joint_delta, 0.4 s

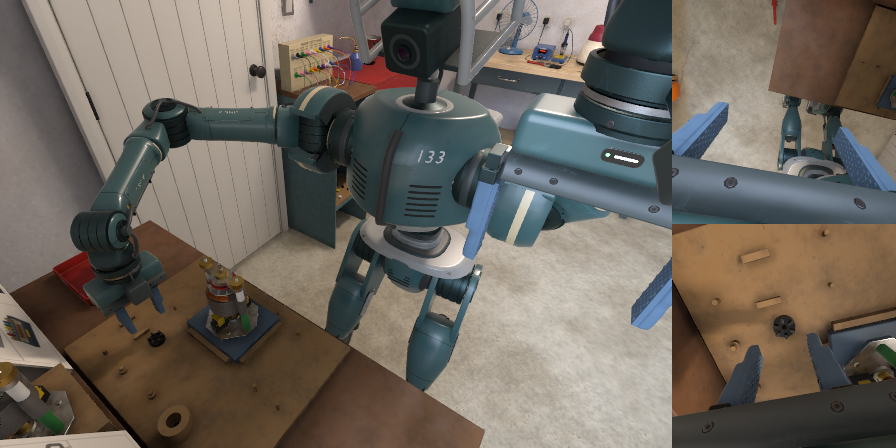R joints 97 53 -106 92 -86 80 -51, 496 -302 90, 0 0 -100, -100 2 0, 47. L joints 156 43 -123 89 -45 108 -140, 380 258 448, 0 0 -100, 0 -100 0, 110. Torso joints 377. Base. Camera 635 229 640, -65 -45 -61, -58 82 1

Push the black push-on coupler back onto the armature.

R460494491491476458504500 B500500500
